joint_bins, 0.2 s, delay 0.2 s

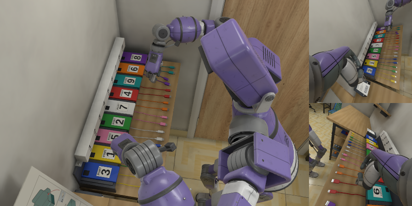R joints 54 72 -35 104 106 -76 -53, 401 -294 1007, -6 -2 -100, 25 97 -3, 5, tips 18 33 107, 18 61 108, 6 43 74, -10 40 66. L joints 136 74 -83 116 112 -80 2, 393 234 1261, 0 0 -100, -71 70 0, 4, tips 18 -33 107, 18 -61 108, 6 -43 74, -10 -40 66. Torso joints 488. Base. Camera 256 595 2078, 10 -57 -82, -98 -17 0

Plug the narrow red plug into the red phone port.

123 118 123 104 124 119 92 12 128 128 128 128 128 128 128 128 128 128 128 128 128 128 128 128 128 128 128 12 128 128 128 128 128 128 128 128 128 128 128 128 128 128 128 128
